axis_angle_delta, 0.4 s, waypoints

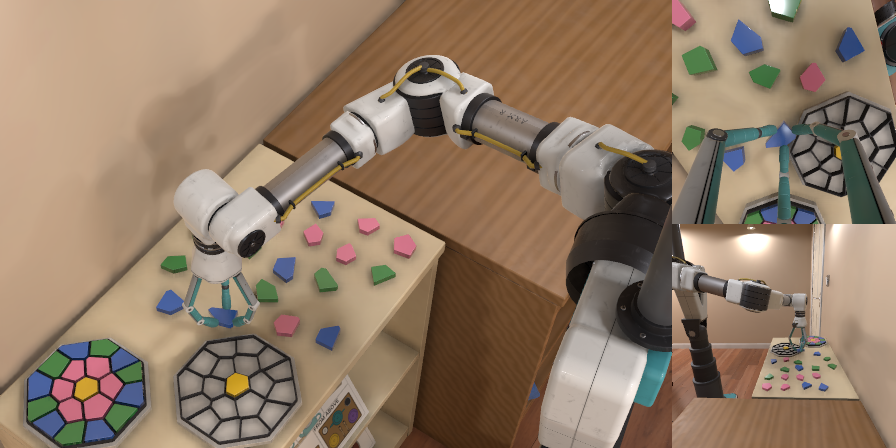R 598 -61 45, -1 0 -100, -46 89 0, 27, tips 0 -19 199, 17 10 199, -18 10 199. Base. Camera 54 676 1418, 26 -57 -78, -90 -43 1

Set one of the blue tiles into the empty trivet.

position: -2.0 4.0 -0.7; rotation: 0.02 0.01 1.00 18.3; gripper: 1.2; thumb: 0.0 0.9 -0.3; index: -1.3 -0.6 -0.4; middle: 1.4 -0.9 -0.5
base: 0.0 0.0 0.0
